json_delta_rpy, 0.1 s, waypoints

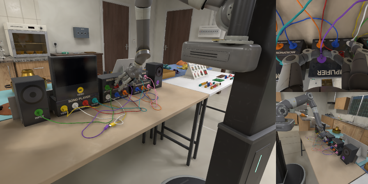R 632 173 116, 45 14 -88, -20 98 5, 5, tips 0 -18 159, 30 94 176, 0 11 162, -30 94 176. Base. Camera -344 649 437, 82 -47 -32, -49 -87 4

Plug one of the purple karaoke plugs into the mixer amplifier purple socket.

{"arm": {"position": {"x": 6.8, "y": 2.4, "z": -0.4}, "rotation": {"roll": -0.1, "pitch": 0.0, "yaw": 2.7}, "grip": 0.00, "thumb": {"thumb_x": 0.0, "thumb_y": 13.0, "thumb_z": -7.8}, "index": {"index_x": 0.0, "index_y": -1.4, "index_z": 1.1}, "middle": {"middle_x": 0.0, "middle_y": -20.1, "middle_z": -13.0}, "ring": {"ring_x": 0.0, "ring_y": 0.1, "ring_z": -0.1}}, "base": {"forward": 0.2, "left": 0.0, "turn_left": 0.1}}
